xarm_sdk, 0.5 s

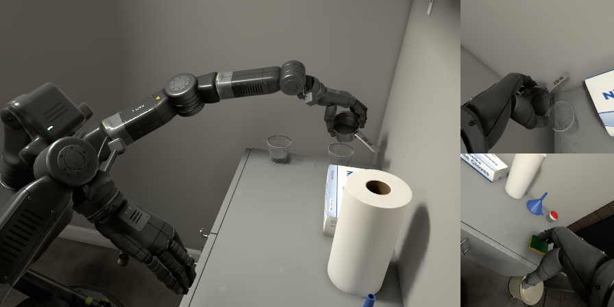R 515 -129 946, 0 0 -100, 100 0 0, 96, tips 15 -12 123, 21 106 124, 4 106 125, -13 107 122, -28 104 102. L 827 478 929, 34 10 -94, -89 -29 -35, 66, tips 16 -7 124, 21 -86 125, 4 -90 125, -13 -87 122, -27 -83 109. Camera 735 -488 1427, -21 81 -54, 97 25 0
right.set_servo_cartesian([515.2, -128.9, 946.2, -179.9, 0.1, 89.9])
right.set_gripper_position(850)
right.move_thumb(14.9, -12.0, 123.1)
right.move_index(21.1, 105.6, 124.2)
right.move_middle(3.9, 106.3, 125.3)
right.move_ring(-12.5, 106.7, 121.6)
right.move_little(-28.2, 104.4, 102.2)
left.set_servo_cartesian([827.4, 477.7, 928.8, -159.6, -0.6, -72.2])
left.set_gripper_position(584)
left.move_thumb(16.5, -6.9, 124.1)
left.move_index(21.4, -86.3, 125.1)
left.move_middle(3.9, -89.5, 125.4)
left.move_ring(-13.1, -87.3, 121.9)
left.move_little(-27.2, -83.0, 109.3)

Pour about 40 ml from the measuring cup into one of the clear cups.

right.set_servo_cartesian([515.1, -128.9, 946.2, -179.9, 0.0, 89.9])
left.set_servo_cartesian([829.1, 477.9, 929.7, -154.9, 6.7, -72.0])
left.set_gripper_position(454)
left.move_thumb(16.5, -31.8, 122.1)
left.move_index(20.4, -74.3, 125.2)
left.move_middle(4.3, -79.0, 124.4)
left.move_ring(-12.6, -84.6, 121.9)
left.move_little(-27.2, -83.6, 109.2)
